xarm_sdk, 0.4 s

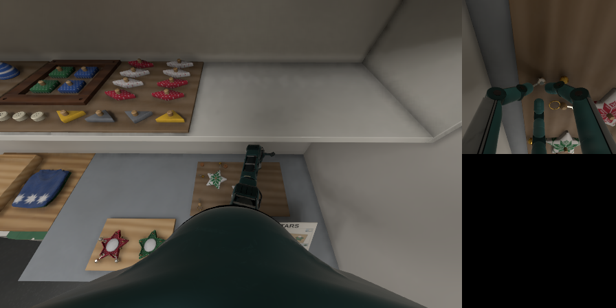R 589 -136 50, 1 3 -100, -86 50 0, 24, tips 0 -20 152, 18 10 152, -18 10 152. Base. Camera 101 0 878, 56 0 -83, 1 -100 0
arm.set_servo_cartesian([589.0, -135.9, 50.4, 179.8, 1.8, -120.3])
arm.set_gripper_position(141)
arm.move_thumb(0.0, -20.5, 152.0)
arm.move_index(17.8, 10.3, 152.3)
arm.move_middle(-17.8, 10.3, 152.2)
base.move(0.0, 0.0, 0.0)

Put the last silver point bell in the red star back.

arm.set_servo_cartesian([587.3, -144.6, 49.4, 180.0, 0.1, -119.4])
arm.move_index(17.0, 9.9, 152.3)
arm.move_middle(-17.4, 10.3, 152.2)
